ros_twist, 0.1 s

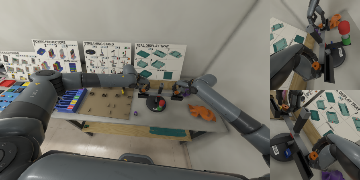R 580 -263 179, 0 -1 -100, 87 50 0, 29, tips 16 24 123, 26 70 125, 6 69 124, -13 42 57. L 574 -13 179, -1 1 -100, -52 85 1, 31, tips 17 -23 124, 26 -71 125, 6 -70 125, -13 -41 60. Head 6 50. Camera 127 7 707, 64 7 -77, 10 -99 0

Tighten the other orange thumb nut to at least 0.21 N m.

right_twist: {linear: {x: 0.001, y: -0.012, z: -0.001}, angular: {x: 0.01, y: 0.00, z: 1.71}}
right_gripper: {position: 0.030}
right_thumb: {thumb_x: 0.000, thumb_y: 0.000, thumb_z: 0.000}
right_index: {index_x: 0.000, index_y: 0.000, index_z: 0.000}
right_middle: {middle_x: 0.000, middle_y: 0.000, middle_z: 0.000}
right_ring: {ring_x: 0.000, ring_y: -0.010, ring_z: 0.011}
left_twist: {linear: {x: -0.001, y: -0.005, z: -0.005}, angular: {x: -0.04, y: -0.02, z: 1.76}}
left_gripper: {position: 0.031}
left_thumb: {thumb_x: 0.000, thumb_y: 0.000, thumb_z: 0.000}
left_index: {index_x: 0.000, index_y: 0.000, index_z: 0.000}
left_middle: {middle_x: 0.000, middle_y: 0.000, middle_z: 0.000}
left_ring: {ring_x: 0.000, ring_y: 0.000, ring_z: 0.000}
head: {pan: 0.00, tilt: 0.00}
